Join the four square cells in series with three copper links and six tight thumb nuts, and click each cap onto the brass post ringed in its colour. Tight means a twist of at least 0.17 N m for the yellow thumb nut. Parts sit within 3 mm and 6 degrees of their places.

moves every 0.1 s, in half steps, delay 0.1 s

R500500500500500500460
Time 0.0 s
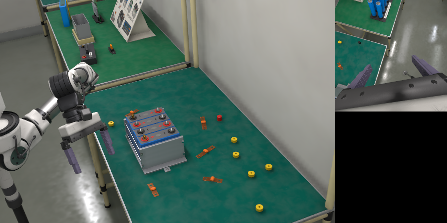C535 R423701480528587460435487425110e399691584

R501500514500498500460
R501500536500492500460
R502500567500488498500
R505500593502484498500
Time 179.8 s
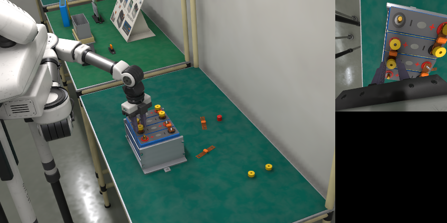C535 R442756593500600500572500569030e361681629

hold
hold
hold
hold
hold
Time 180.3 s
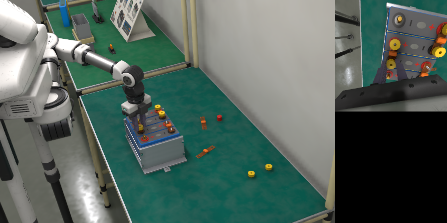C535 R442756593500600500572500569024e361681629

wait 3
R500500498500546500500
R500500498500592500500
R500500498498608500500
R500500498498610500500e498540513
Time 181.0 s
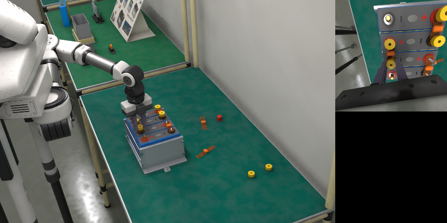C535 R442756593500600500594500533024e361685631

R500500498500612498500
R500500498498612498500
R498500498498610500500
R498500498498610500500
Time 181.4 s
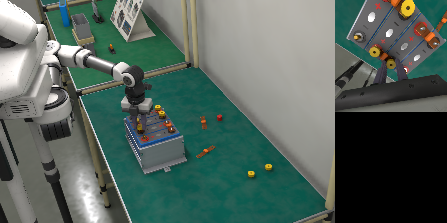C535 R442756593500600500593500463024e361691632

R498500498498610498500
R498500498498610498500
R498500498498610500500
R498500498498612500500e503534506
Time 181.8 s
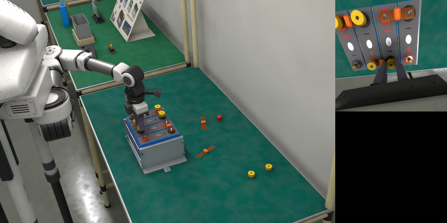C535 R442756593500600501537500407024e362696634

R498500498498612500500
R498500498498610500500
R498500498498610500500
R498500498498610500500
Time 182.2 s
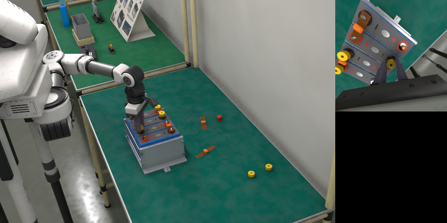C535 R442756593500600501457501410024e362702635

R498500498498612500500
R498500500498612500500
R498500500498610500500
R500500500498610500500e506526501
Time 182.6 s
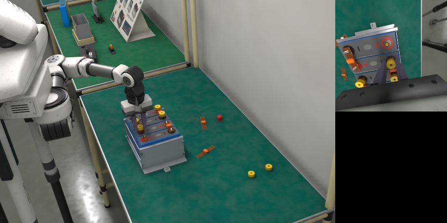C535 R442756593500600501404501470024e363707635

R500500500498610500500
R500498500500610500500e502498500
R500498500500610500500e494480501
R500498500500608498500
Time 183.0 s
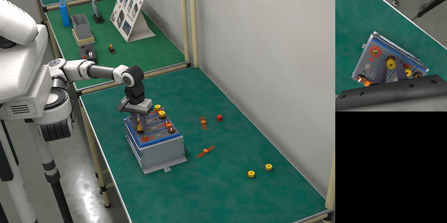C535 R442756593500600500419500558024e363709635

R500498500500608498500
R500498498498610500500
R500498498498610500500
R500498498498602498510
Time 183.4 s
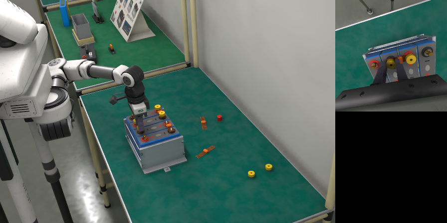C535 R442756593500600500487500599024e364712635

R500498498498564498506
R500498498498524500500
hold
R500500500500492500500
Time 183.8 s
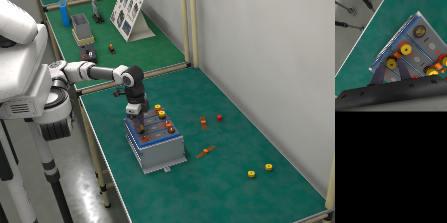C535 R442756593500600500526500597034e364713635

R500500502500454500500
R500500502500412500500
R500500500500394500500
R500500498500390500500
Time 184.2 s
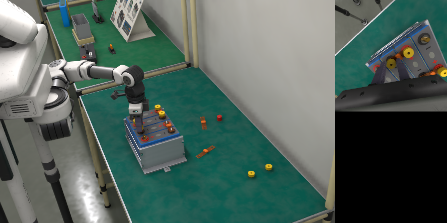C535 R442756593500600500483500598030e363711635

R500500500500390502500
R500500500500390502500
R500500500500390500500
R500500500500390500500
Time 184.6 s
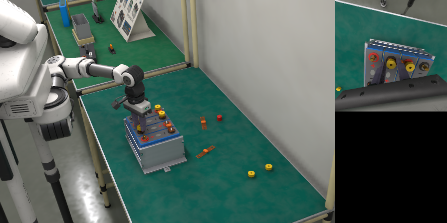C535 R442756593500600500422500563030e363707635

R500500500500390500500
R500500500500390502500
R500500500500390502500
R500500500500390500500e497482496
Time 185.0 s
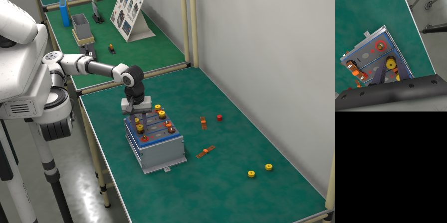C535 R442756593500600500401500485030e362702634

R500500500500390500500
R500500500500390500500
R500500500500390500500
R498500500500390502500
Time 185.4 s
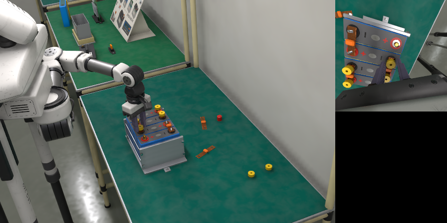C535 R442756593500600500444500417030e362697634

R500500500500390502500
R500500500502390500500
R500500500502392500500
R500500500500392500500
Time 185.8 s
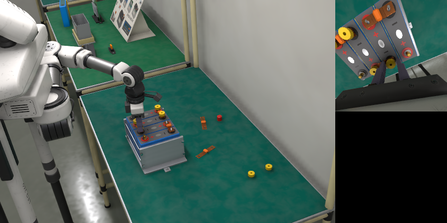C535 R442756593500600500532500405030e361688632

R500500500500390500500e499474492
R500498500500390500500
R500498500500390502500e501478494
R500500500500390502500e500502502
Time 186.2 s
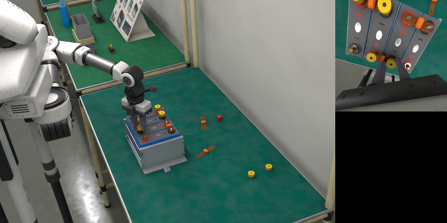C535 R442756593500600500591500459030e361682630

R500500500500390500500
R500500500500390500500e497482494
R500500500500390502500e504490497
R500500500500398502500e501508504
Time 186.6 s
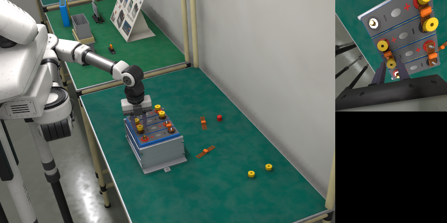C535 R442756593500600500596500529030e361681629

R500500500500436500500
R500500500500476500500
hold
R500500500500502500483
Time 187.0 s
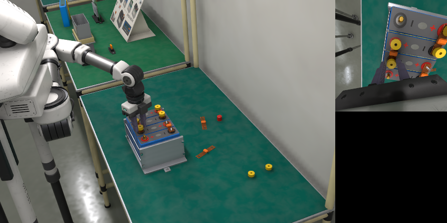C535 R442756593500600500570500571030e361681630

hold
hold
R500500500500500500500
hold
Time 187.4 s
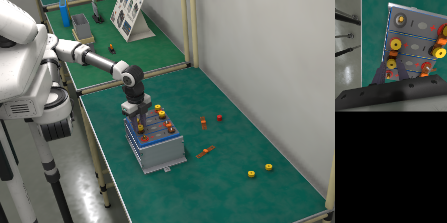C535 R442756593500600500571500571024e361681630

hold
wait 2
R500500498500546500500
R500500498500592500500
R500500498500608500500
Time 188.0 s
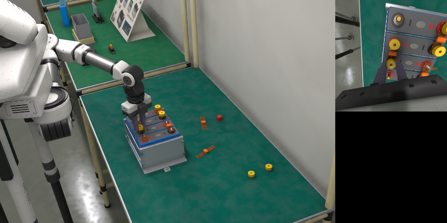C535 R442756593500600500579500561024e361682630

R500500498498610500500e500540512
R500500498498612498500
R500500498498612498500
R498500498500612500500
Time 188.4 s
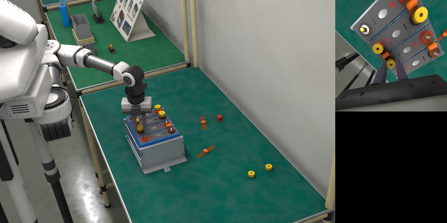C535 R442756593500600500597500475024e361691633

R498500498500612498500
R498500498498612498500
R498500498498610500500
R498500498498610500500e503534506
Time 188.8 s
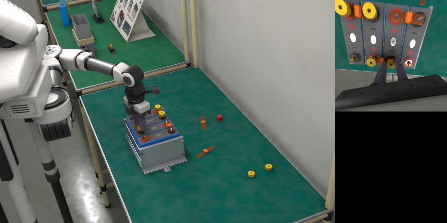C535 R442756593500600501556501417024e362696633

R498500498498612500500
R498500498498612500500
R498500498498612500500
R498500498498612500500
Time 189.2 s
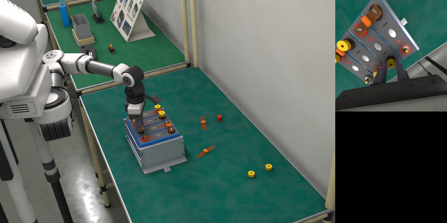C535 R442756593500600501478501403024e362702634

R498500498498612500500
R498500498498612500500
R498500500498610500500e502530502
R498500500498610500500
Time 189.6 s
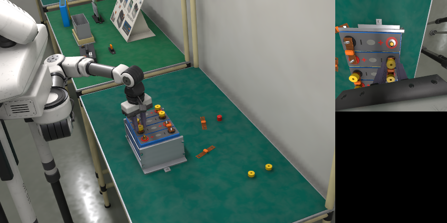C535 R442756593501600501409501459024e363708635

R500500500498612500500
R500500500500610500500
R500500500500610500500e496482501
R500500500500610500500
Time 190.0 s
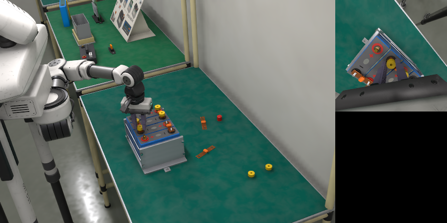C535 R442756593500600500405500530024e363711635

R500500500500610498500
R500500500500610498500
R500500500500610498500
R500500500498610498500
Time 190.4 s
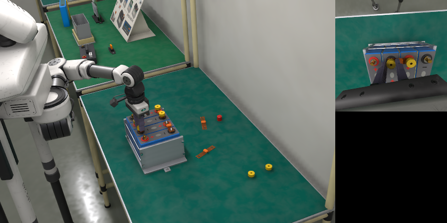C535 R442756593500600500467500594024e363711635

R500500498498602500510
R500500498498564500506
R500500498498524500500
hold
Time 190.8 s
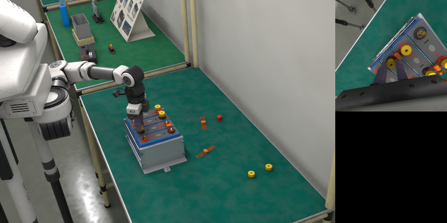C535 R442756593500600500524500597024e364713635

hold
hold
R500500500500492500500
R500500500500454500500
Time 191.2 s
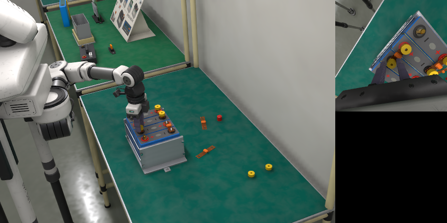C535 R442756593500600500525500597030e364713635

R500500500500412500500
R500500500500394500500
R500500500500390500500
R500500500500390502500
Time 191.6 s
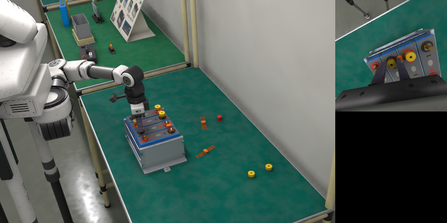C535 R442756593500600500473500596030e363711635

R500498502500390502500
R500498500500390500500
R500500500500390500500
R500500500500390500500
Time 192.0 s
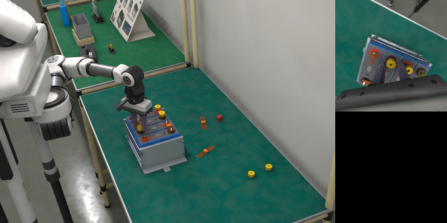C535 R442756593500600500411500545030e362706635

R500500500500390502500
R500500500500390502500
R500500500500390500500e497484496
R500500500500390500500
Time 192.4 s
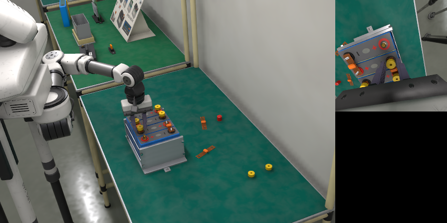C535 R442756593500600500410500456030e362700634

R500500500500390500500
R500500502500390502500
R500500500500392502500
R500500500500390500500
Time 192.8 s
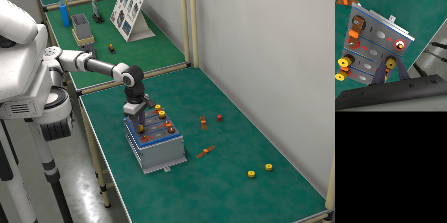C535 R442756593500600500462500408030e362696634

R500500500502390500500
R500500500500390500500
R500500500500390500500
R500500500500390502500
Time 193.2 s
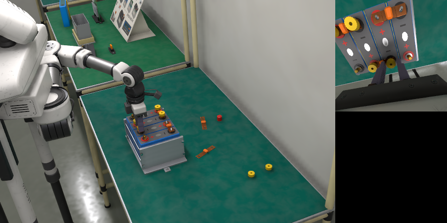C535 R442756593500600500542500409030e361689632

R500498500500390502500e503472491
R500498500500390500500
R500500500500390500500e496502501
R500500500500392502500e499506504
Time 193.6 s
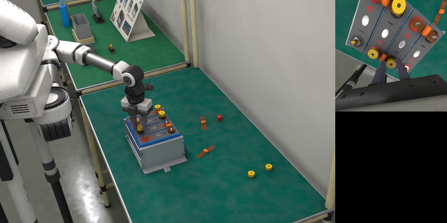C535 R442756593500600500598500479030e361683630

R500500500500392502500
R500500500500390502500
R500500500500396500500
R500500500500436500500e501480492
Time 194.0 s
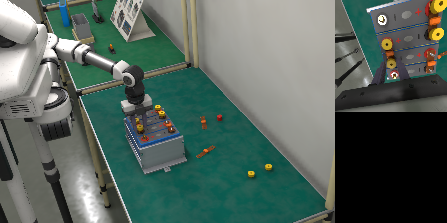C535 R442756593500600500583500556030e361678628

R500500500500478500500
R500500500
R500500500500500500483
hold
hold
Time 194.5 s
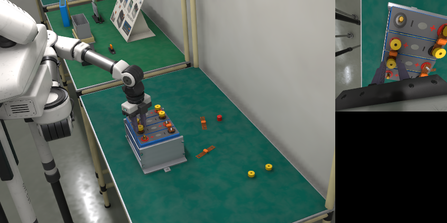C535 R442756593500600500570500571030e361677628

hold
hold
hold
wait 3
R498500500500546500500
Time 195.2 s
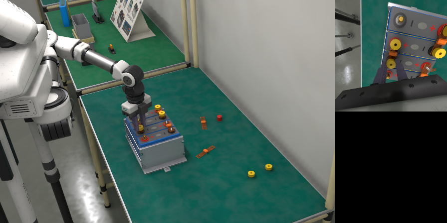C535 R442756593500600500570500571024e361677628

R500500500500592500500e500534512
R500500498500608500500
R500500498500610500500
R498500498500610498500
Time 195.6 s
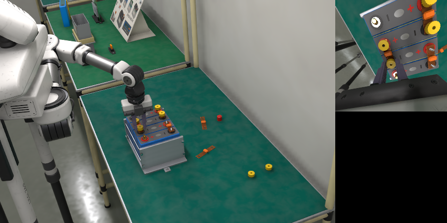C535 R442756593500600500600500505024e361684630

R498500498500610498500
R498500498500610500500e498540513
R498500498498610500500
R498500498498610500500
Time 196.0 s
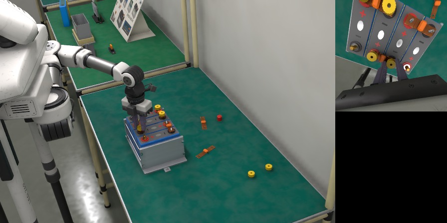C535 R442756593500600501579500438024e361690632

R498500498498610500500
R498500498498610498500
R498500498498610498500
R498500498498610500500
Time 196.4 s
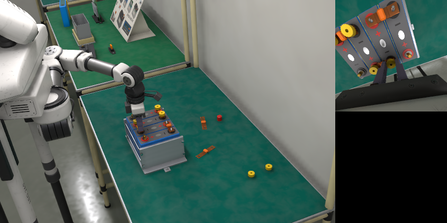C535 R442756593500600501509501400024e362696634

R498500498498610500500
R498500498498610500500
R498500498498610500500
R498500498498610500500e503532504
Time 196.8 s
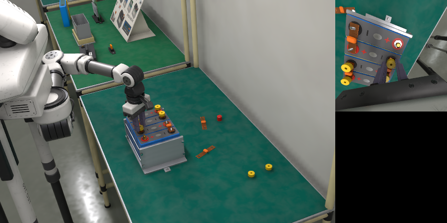C535 R442756593500600501433501426024e362701634

R500500498498610500500
R500498498498610500500
R500498498500610500500
R500498500500610500500
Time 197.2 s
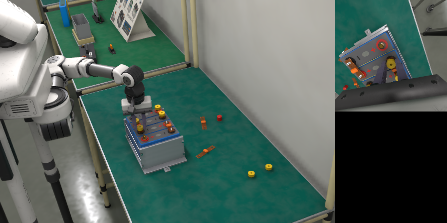C535 R442756593500600500400500509024e363708635

R500498500498610500500
R500498498498610500500
R500498498500610498500e496486499
R500498498500610498500
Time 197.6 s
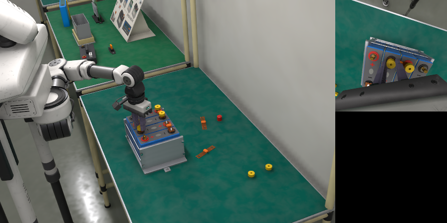C535 R442756593500600500431500572024e364711635

R500498498498608498500
R500498498498610500500
R500498498498602500510
R500498498498564500506
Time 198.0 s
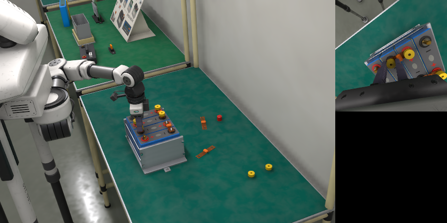C535 R442756593500600500505500600024e363711635

hold
R500498498500504500500
R500500500500492500500
R500500500500454500500
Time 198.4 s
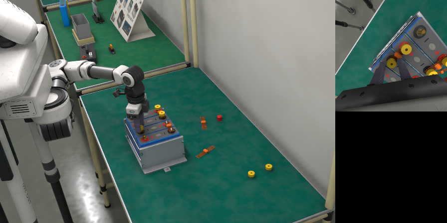C535 R442756593500600501524500597030e364712635

R500500500500412500500
R500500500500394500500
R500500500500390500500
R500500500500390500500
